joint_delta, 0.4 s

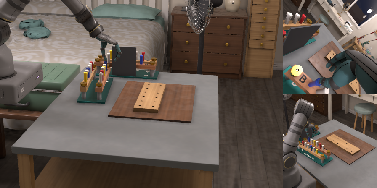R joints -1 35 53 111 -87 48 101, 435 293 122, 3 -2 -100, 100 9 3, 28, tips 13 19 104, 18 59 105, 3 59 105. Torso joints 515. Base. Camera 834 -1588 662, -13 93 -34, 99 15 2

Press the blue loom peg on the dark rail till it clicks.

R486516483506471497529501t500500500i500500500m500500500 B500500500
